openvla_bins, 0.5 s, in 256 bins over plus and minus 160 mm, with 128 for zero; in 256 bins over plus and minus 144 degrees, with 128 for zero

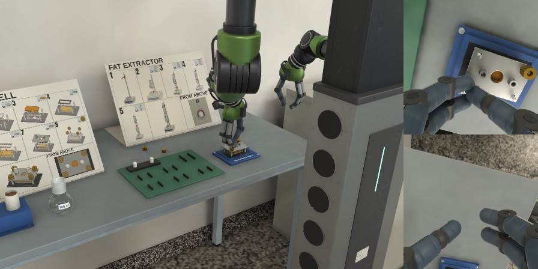R 314 -114 1620, -2 92 40, 80 25 -54, 20, tips 0 -19 146, 12 18 146, -12 18 146. L 102 26 1488, -3 91 40, 67 -28 69, 0, tips 0 4 143, 12 -6 145, -12 -5 145. Base. Camera 681, 2 -92 -40

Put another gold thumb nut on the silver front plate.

128 128 128 128 128 128 41 128 128 128 128 128 128 128 128 128 128 128 128 128 128 128 34 128 141 131 128 119 129 128 117 130 128 128 128
